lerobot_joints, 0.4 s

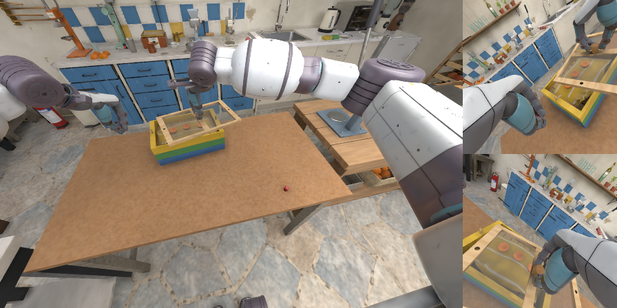R joints 111 33 -85 103 54 -74 63, 784 6 209, 0 1 -100, 98 19 0, 16, tips 22 36 153, 30 75 154, 6 70 155. L joints 104 66 -76 111 67 -62 33, 737 298 217, -1 0 -100, -96 27 0, 3, tips 22 -45 153, 29 -63 153, 5 -73 155. Torso joints 448. Base. Head -12 50. Camera 208 -16 600, 63 -13 -77, -21 -98 0
{"right_j1.pos": 110.9, "right_j2.pos": 32.7, "right_j3.pos": -85.2, "right_j4.pos": 102.9, "right_j5.pos": 53.9, "right_j6.pos": -73.9, "right_j7.pos": 62.6, "right_grip.pos": 14, "right_thumb_x.pos": 21.7, "right_thumb_y.pos": 35.7, "right_thumb_z.pos": 152.8, "right_index_x.pos": 30.3, "right_index_y.pos": 75.1, "right_index_z.pos": 154.2, "right_middle_x.pos": 5.9, "right_middle_y.pos": 69.6, "right_middle_z.pos": 154.7, "left_j1.pos": 104.1, "left_j2.pos": 65.9, "left_j3.pos": -76.3, "left_j4.pos": 111.4, "left_j5.pos": 67.2, "left_j6.pos": -62.3, "left_j7.pos": 33.2, "left_grip.pos": 2, "left_thumb_x.pos": 21.5, "left_thumb_y.pos": -44.6, "left_thumb_z.pos": 152.8, "left_index_x.pos": 29.3, "left_index_y.pos": -63.0, "left_index_z.pos": 152.9, "left_middle_x.pos": 5.4, "left_middle_y.pos": -72.7, "left_middle_z.pos": 155.1, "t1.pos": 448.1, "forward.pos": 0.0, "left.pos": 0.0, "turn_left.pos": 0.0, "pan.pos": -12.0, "tilt.pos": 50.0}

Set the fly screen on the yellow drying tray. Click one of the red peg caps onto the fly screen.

{"right_j1.pos": 110.5, "right_j2.pos": 26.3, "right_j3.pos": -85.3, "right_j4.pos": 97.8, "right_j5.pos": 50.4, "right_j6.pos": -77.9, "right_j7.pos": 69.0, "right_grip.pos": 1, "right_thumb_x.pos": 26.2, "right_thumb_y.pos": 57.6, "right_thumb_z.pos": 145.9, "right_index_x.pos": 29.3, "right_index_y.pos": 57.6, "right_index_z.pos": 147.3, "right_middle_x.pos": 6.5, "right_middle_y.pos": 66.2, "right_middle_z.pos": 153.3, "left_j1.pos": 103.7, "left_j2.pos": 64.8, "left_j3.pos": -76.1, "left_j4.pos": 108.1, "left_j5.pos": 65.7, "left_j6.pos": -62.3, "left_j7.pos": 34.1, "left_grip.pos": 0, "left_thumb_x.pos": 17.2, "left_thumb_y.pos": -57.5, "left_thumb_z.pos": 148.3, "left_index_x.pos": 29.2, "left_index_y.pos": -62.4, "left_index_z.pos": 152.8, "left_middle_x.pos": 6.1, "left_middle_y.pos": -59.3, "left_middle_z.pos": 148.8, "t1.pos": 447.9, "forward.pos": 0.0, "left.pos": 0.2, "turn_left.pos": 0.0, "pan.pos": -11.9, "tilt.pos": 50.0}
